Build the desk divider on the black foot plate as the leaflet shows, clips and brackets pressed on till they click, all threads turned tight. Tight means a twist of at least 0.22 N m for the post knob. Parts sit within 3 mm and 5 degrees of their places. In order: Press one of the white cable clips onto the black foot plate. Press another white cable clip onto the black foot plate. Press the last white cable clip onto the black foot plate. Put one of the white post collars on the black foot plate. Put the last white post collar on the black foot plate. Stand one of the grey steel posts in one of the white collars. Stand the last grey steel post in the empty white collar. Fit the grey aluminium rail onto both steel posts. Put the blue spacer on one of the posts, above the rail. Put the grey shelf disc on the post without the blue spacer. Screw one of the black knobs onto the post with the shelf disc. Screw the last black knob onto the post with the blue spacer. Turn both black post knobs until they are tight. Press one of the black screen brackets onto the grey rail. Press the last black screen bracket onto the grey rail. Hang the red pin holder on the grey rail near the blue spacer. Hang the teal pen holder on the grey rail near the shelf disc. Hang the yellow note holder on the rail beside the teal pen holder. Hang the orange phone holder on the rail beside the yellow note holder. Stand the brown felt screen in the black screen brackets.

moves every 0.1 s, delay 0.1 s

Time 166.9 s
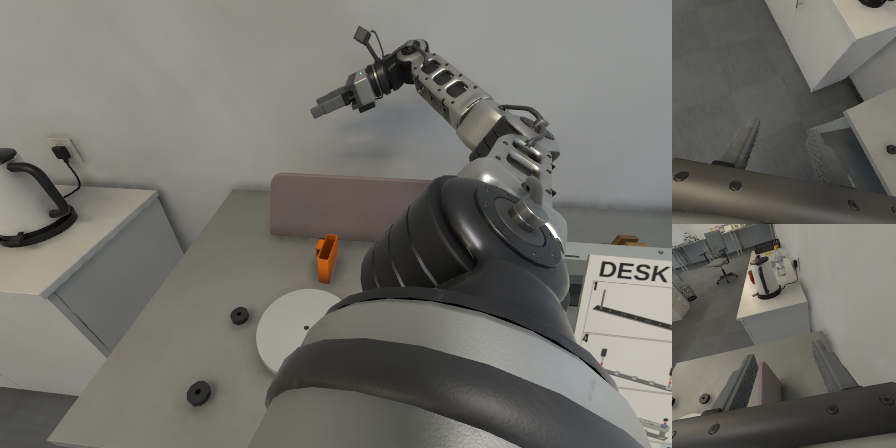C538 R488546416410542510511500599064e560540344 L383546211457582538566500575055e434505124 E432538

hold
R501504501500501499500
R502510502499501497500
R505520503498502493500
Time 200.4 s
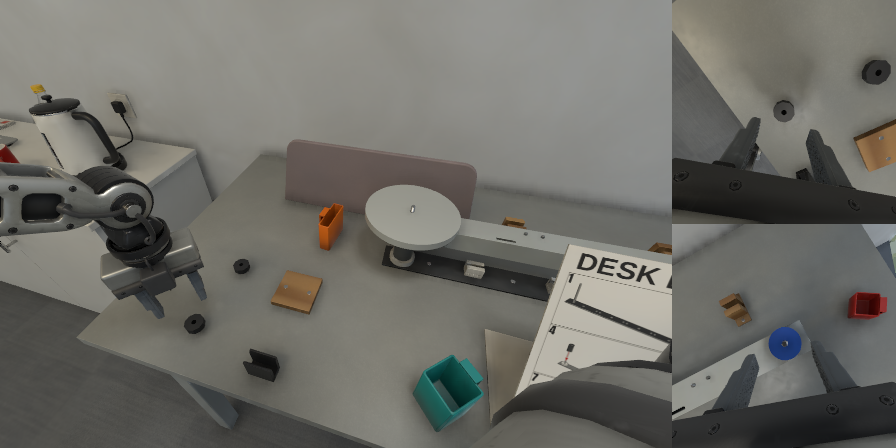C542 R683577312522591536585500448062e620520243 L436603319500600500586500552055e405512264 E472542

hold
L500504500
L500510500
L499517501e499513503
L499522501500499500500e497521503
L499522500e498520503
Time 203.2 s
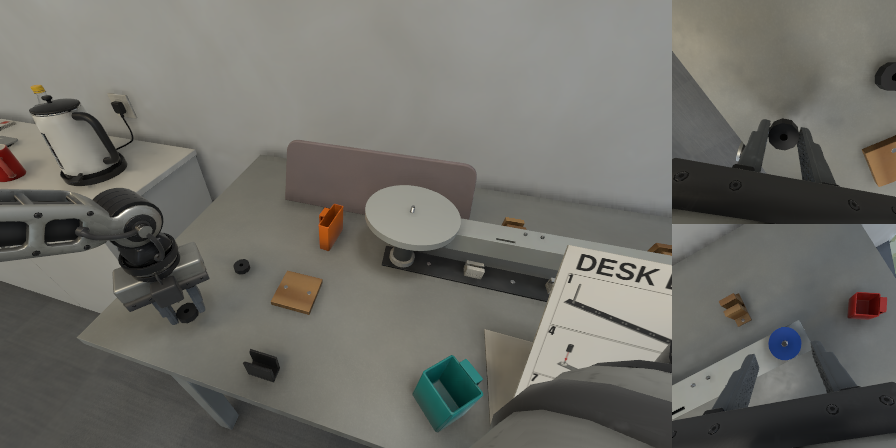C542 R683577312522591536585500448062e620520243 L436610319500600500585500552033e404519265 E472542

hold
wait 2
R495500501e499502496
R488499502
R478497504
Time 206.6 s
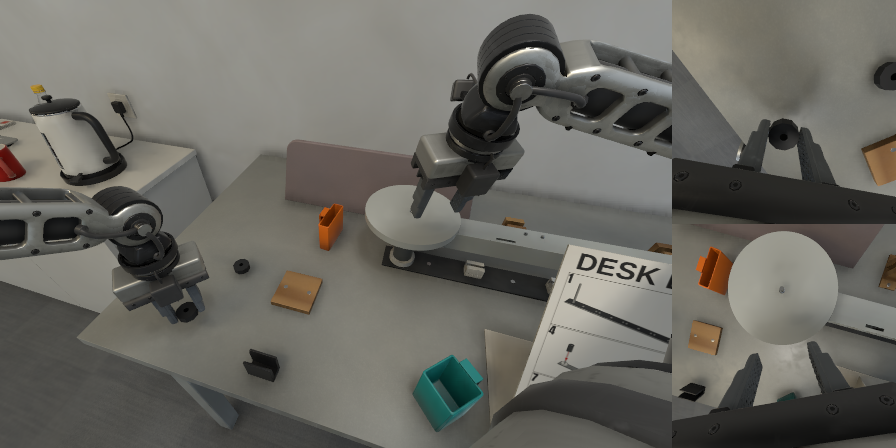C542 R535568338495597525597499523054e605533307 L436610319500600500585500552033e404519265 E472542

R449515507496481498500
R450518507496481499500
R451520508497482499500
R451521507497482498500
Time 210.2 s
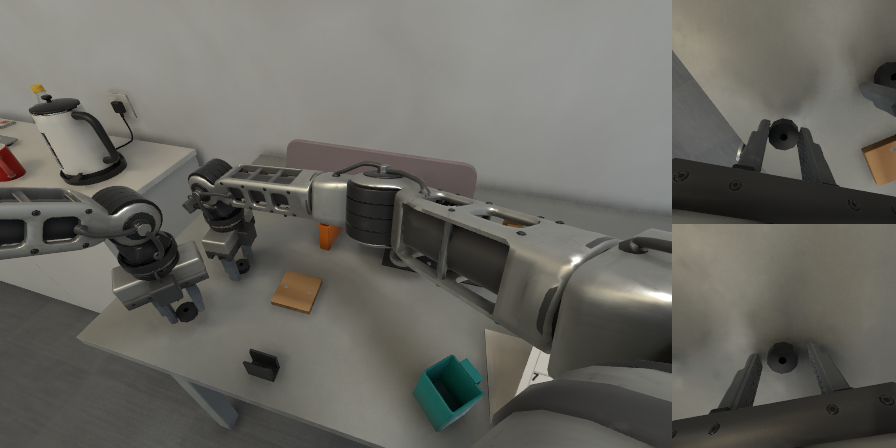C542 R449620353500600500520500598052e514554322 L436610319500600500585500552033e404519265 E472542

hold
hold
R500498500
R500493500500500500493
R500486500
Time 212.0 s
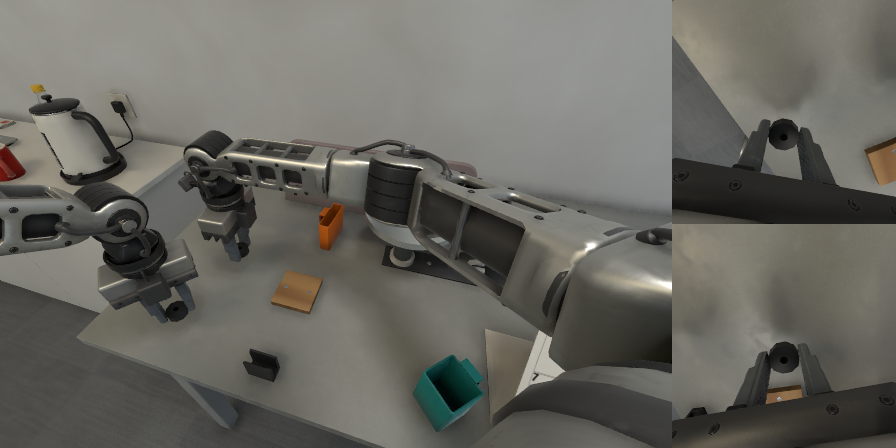C542 R452606352497600502523498597033e520550326 L431607318500600500585500553033e402517263 E472542

R528467499503507508500 L459475490500496500500
R532464498504509509500 L455472490500496500500
R534462498504509509500 L453472489499496501500
R534461498505509509500 L453472489499496501500e485487473
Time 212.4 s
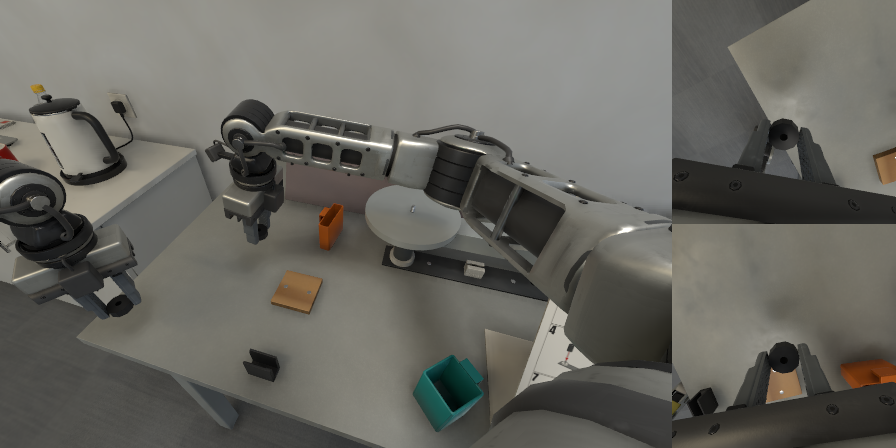C542 R465592352485598509534497594033e540548332 L413596314500600500582500558033e393512253 E472542

R534461498505509509500 L453472489500496500500
R534462498504509509500 L453471489500496500500e485499474
R534462499504509509500 L453472489500496500500
R534461499504509509500 L457475490500497500500
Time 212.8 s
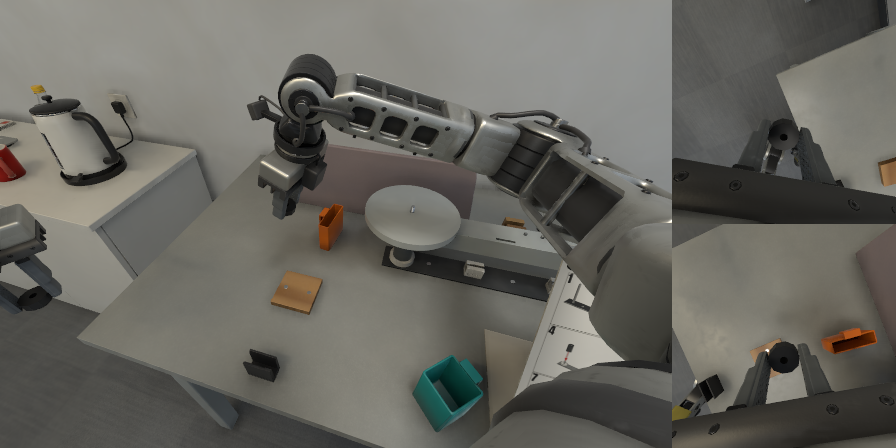C542 R480576351473594519547496588033e561544332 L393584309500600500578500563033e386509241 E472542

R534460499505509509500 L463477492500497501500
R534461499505509509500 L472482494
R534462499504508509500 L482489496499498500500
R531465499504507509500 L490495498
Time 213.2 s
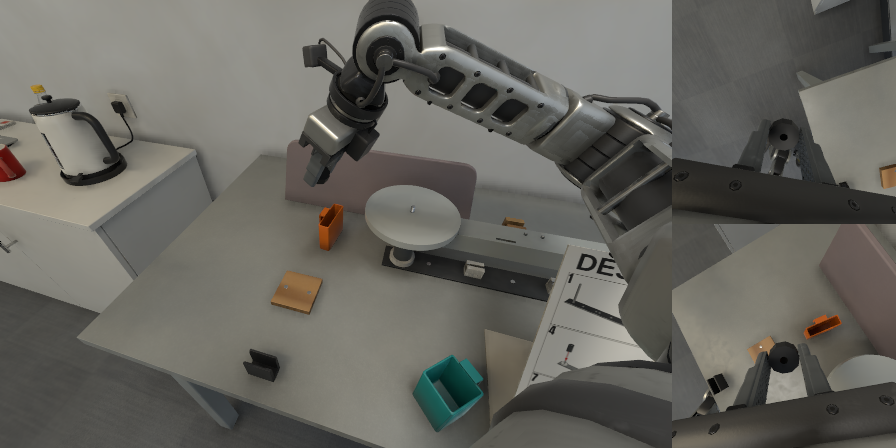C542 R495558350464588530559497580033e579538327 L378575306500600500576500565033e384509235 E472542

R525470499503507507500
R519478499502505505500
R512486500502503503500 L500500500
R507493500501502502500
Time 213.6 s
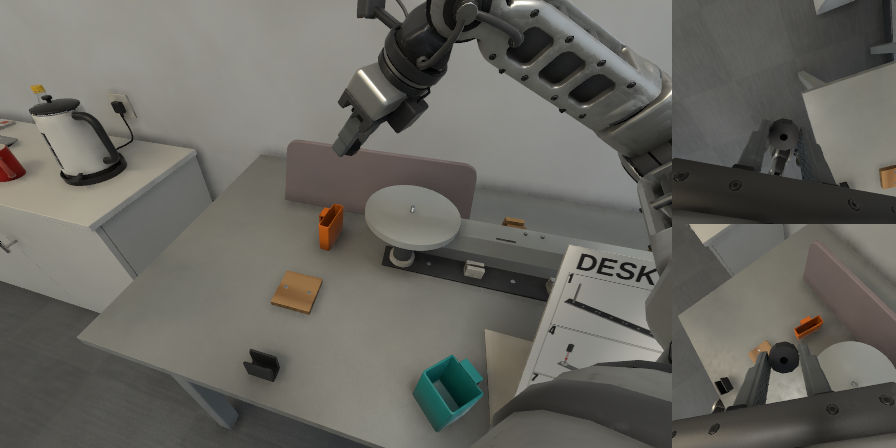C542 R505547350458583538566499575033e591534320 L377574305500600499575500566033e383509235 E472542

L500500500
hold
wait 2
B500500501
B500500506
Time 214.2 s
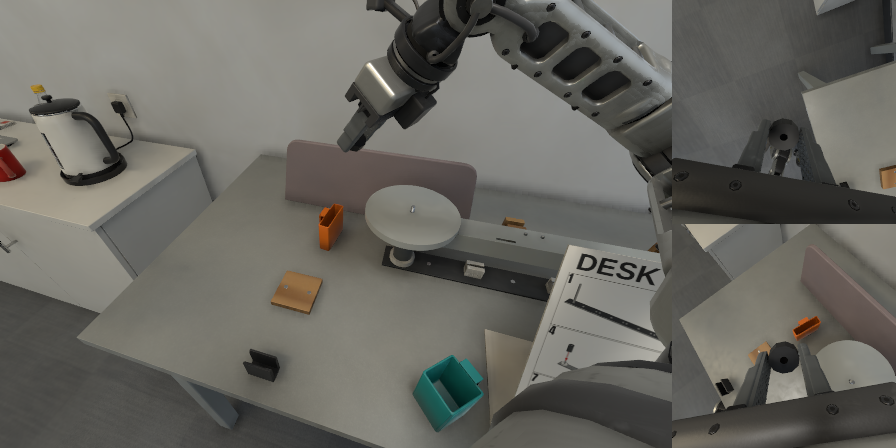C542 R506546350458582539567500574033e593533319 L377574305500600499575500566033e383508234 E472542

B500500516
B500500528
R499500500 L499500499501500500500 B500500539
B500500549
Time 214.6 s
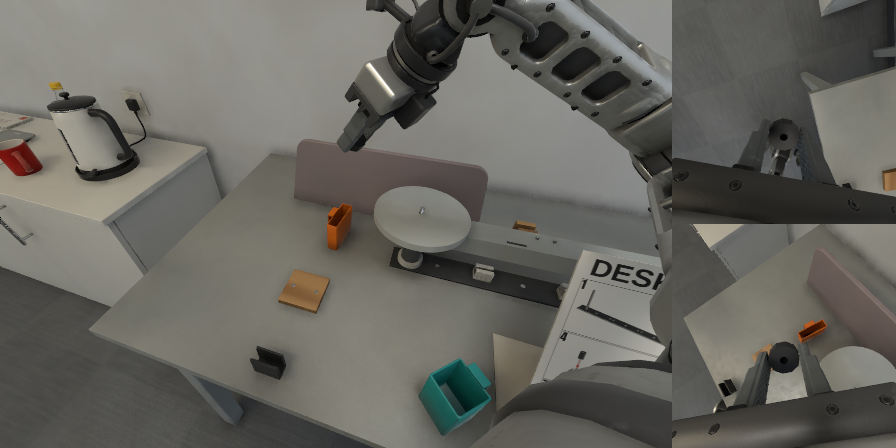C542 R506546350457582539567500574033e593533319 L377574305500600499575500566033e383508234 E472542

R499500500 L499500499 B500500558
R499499500 B500500565
R499499500 B500500571
B500500575
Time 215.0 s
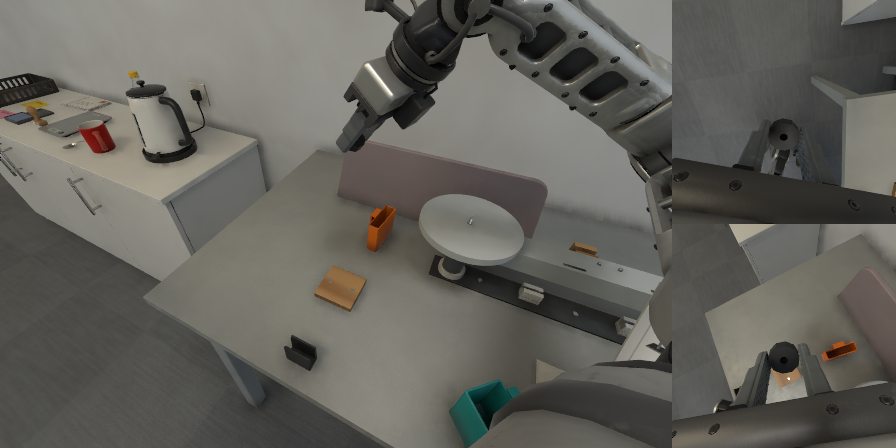C542 R505546350458582538567500574033e592534319 L376574305500600500575500566033e383509233 E472542

L500500499 B500500578
R500500500 B500500578
B500500577
B500500574
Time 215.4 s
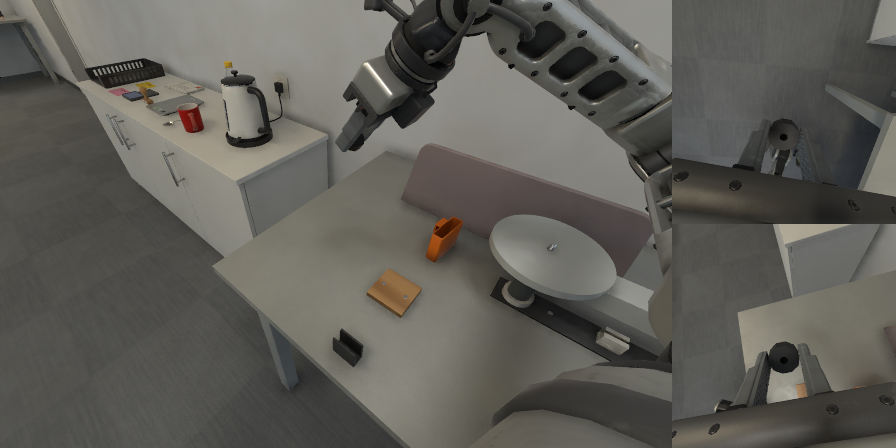C542 R505546350458582538567500574033e592534319 L377574305500600500575500566033e383509233 E472542

B500500570
B500500564
B500500556
R501500500 B500500546
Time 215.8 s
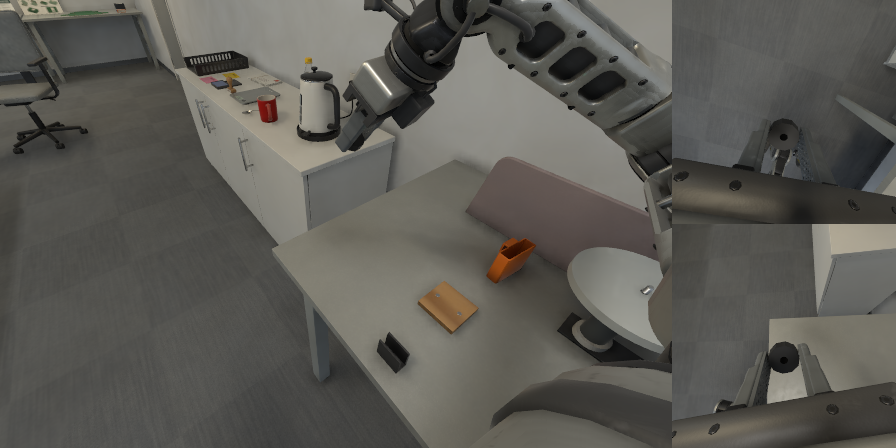C542 R505546350458582539567500574033e592534319 L377574305500600500575500566033e383509233 E472542

L501500501 B500500536
B500500526
R501500500 L501500501 B500500515
L501500501
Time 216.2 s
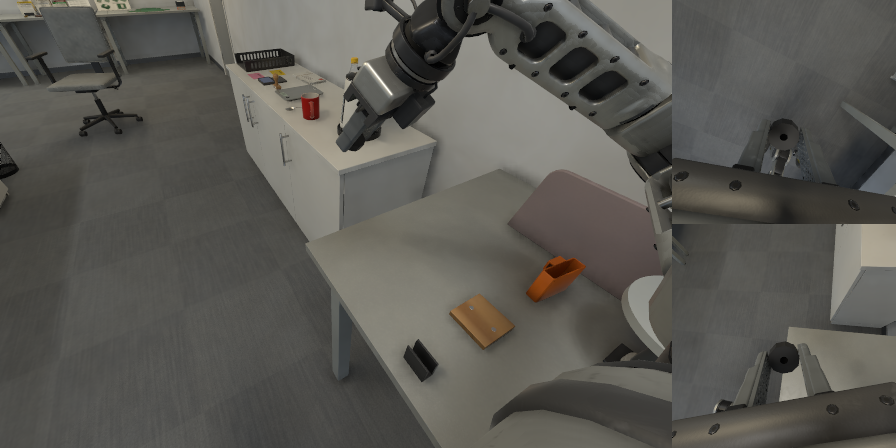C542 R505546350458582539567500574033e592534319 L377574305500600500575500566033e383509234 E472542

R501500500
hold
hold
hold
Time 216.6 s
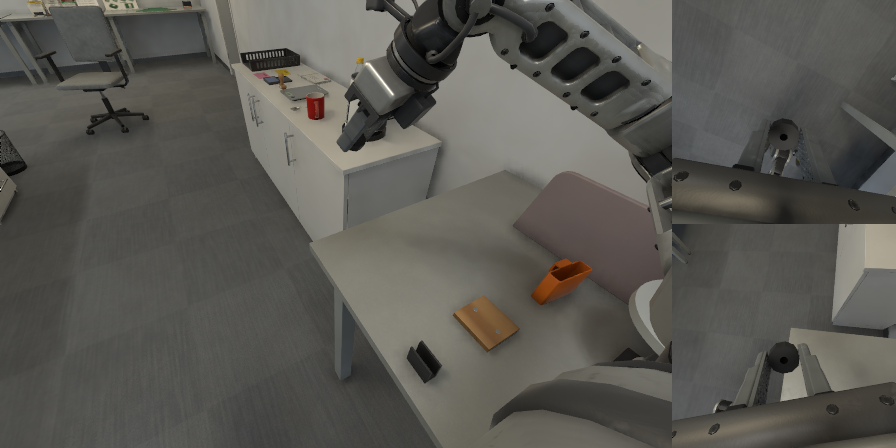C542 R506546350458582539567500574033e593533319 L377574305500600500575500566033e383509234 E472542

B498500500
B492500500
B482500500
B470500501
B460500501
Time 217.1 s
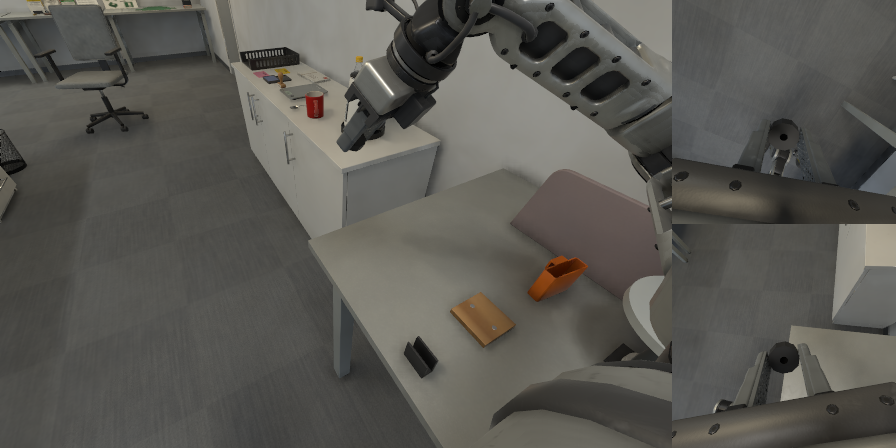C542 R506546350458582538567500574033e593533319 L377575305500600500575500566033e383508233 E472542

B452500501
B446500501
B440500501
B436500502
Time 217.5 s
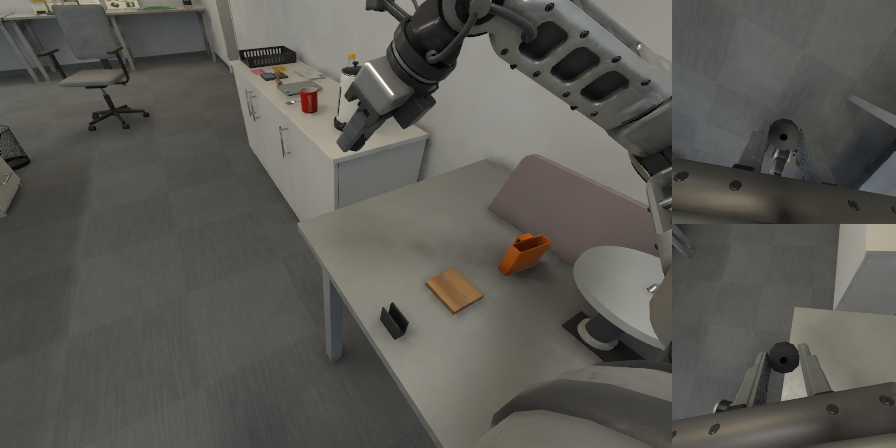C542 R506546350458582539567500574033e593533319 L377574305500600500575500566033e383508234 E472542

B433500502
B433500501
B433500501
B436500502
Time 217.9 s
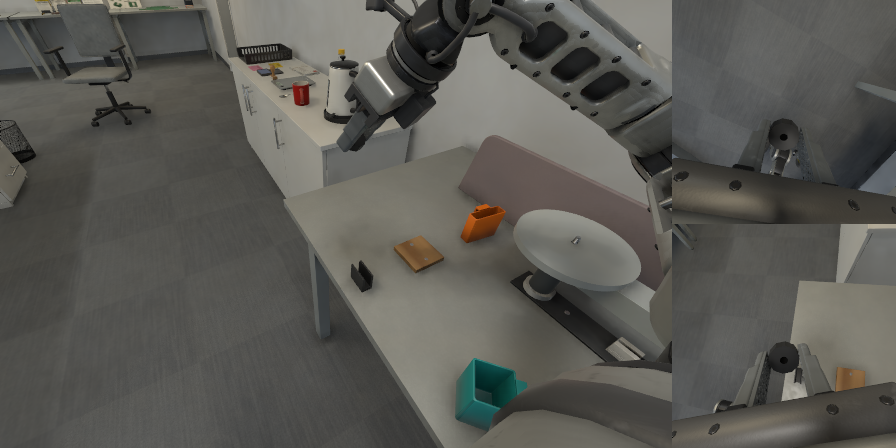C542 R506546350458582539567500574033e593534319 L377574305500600500575500566033e383509234 E472542

B439500502
B445500501
B452500501
B460500501
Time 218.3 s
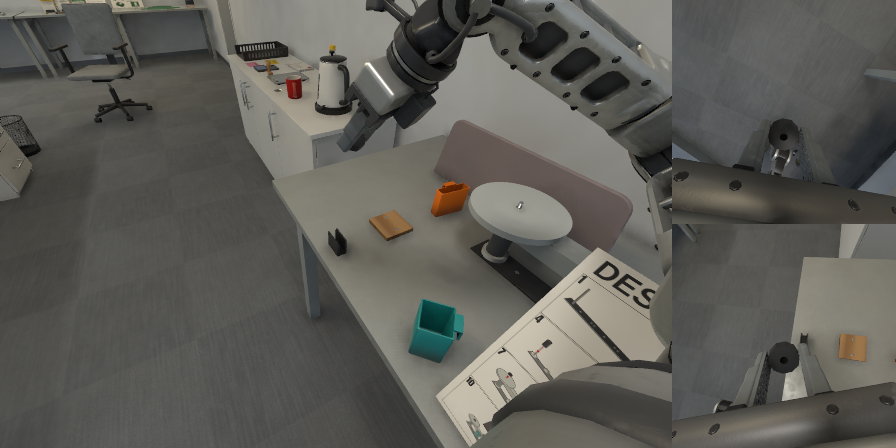C542 R506546350457582539567500574033e593534319 L377574305500600500575500566033e383509234 E472542

B469500500
B479500500
B490500500
B498500499
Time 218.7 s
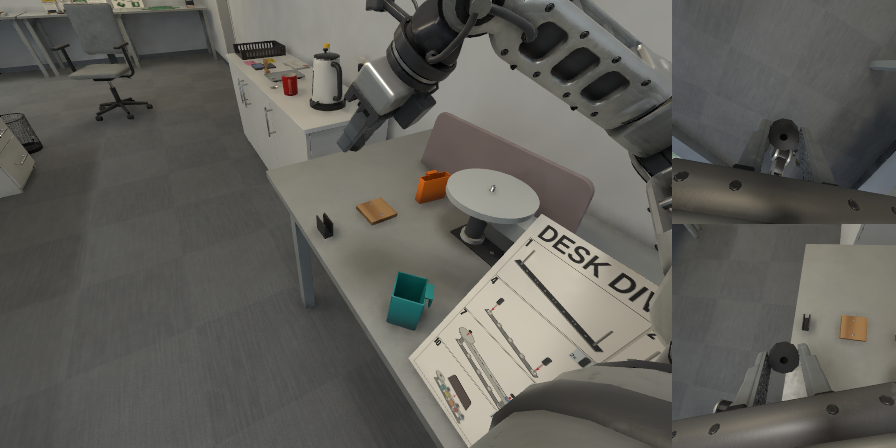C542 R506545350457582539567500574033e592534319 L377574305500600501575500566033e383509234 E472542

B501500494
B501500487
B500500479
R501500500 L501500501 B499500473
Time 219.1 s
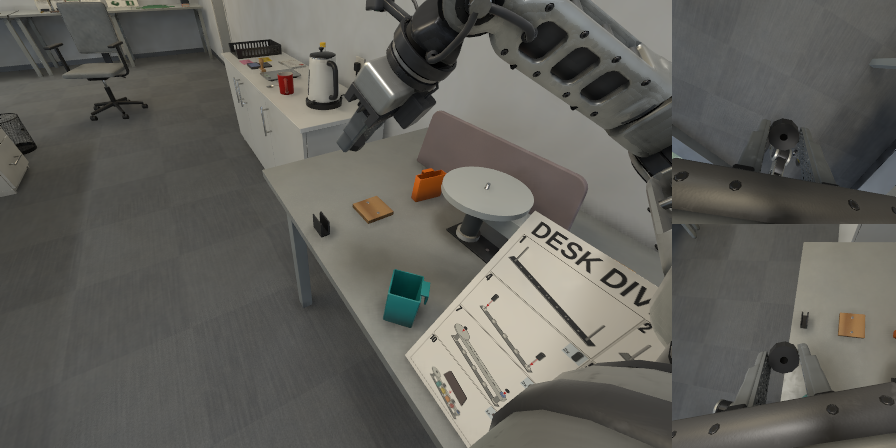C542 R506546350458582539567500574033e593533319 L377574305500600500575500566033e383509234 E472542

B499499467
R501500500 B500499461
B500500454
B500501449
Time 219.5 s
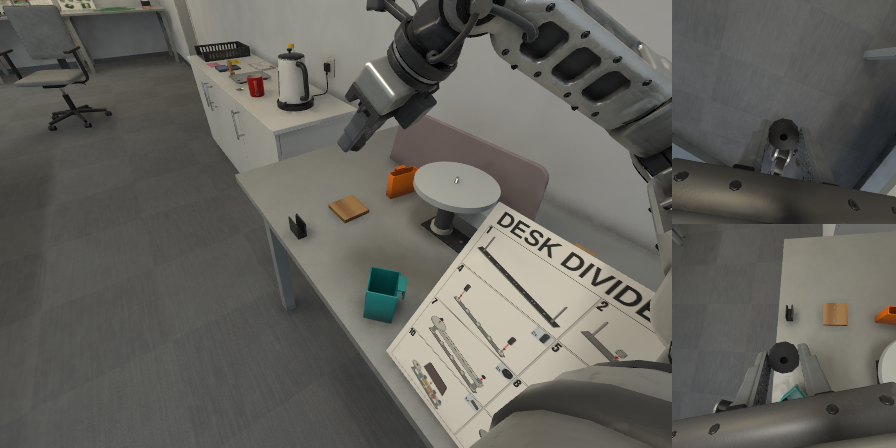C542 R506546350458582539567500574033e593533319 L377574305500600500575500566033e383509234 E472542

L500499500 B500500444
B500500439
R501500500 L501500501 B500500434
B500500430
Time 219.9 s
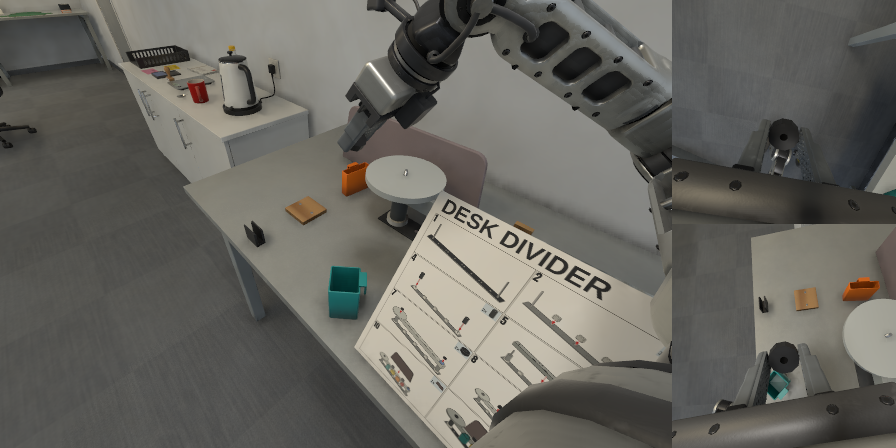C542 R506546350458582539567500574033e593533319 L377574305500600500575500566033e383509234 E472542

B500500427
B500500424
B500500421
B500500418
